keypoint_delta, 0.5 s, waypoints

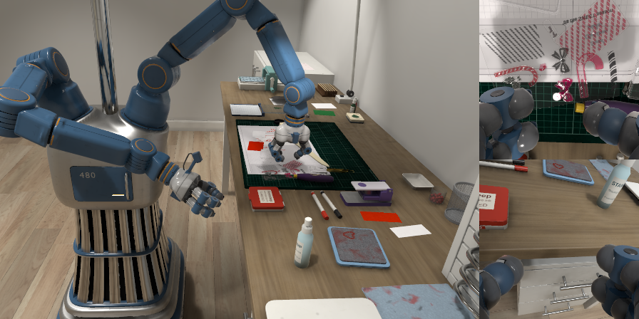R -39 529 828, 88 42 -22, -15 -19 -97, 55, tips 0 -40 116, 15 38 117, -16 39 117. L 185 517 1095, -2 99 12, 99 0 14, 34, tips 0 29 107, 15 -27 109, -15 -27 109. Camera 1345, 2 44 90, 100 -5 0

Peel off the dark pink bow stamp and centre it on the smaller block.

R500500499500501505499499496t500499500i500500500m500501501 L500515501495500499504500501t500499500i500501500m500501500
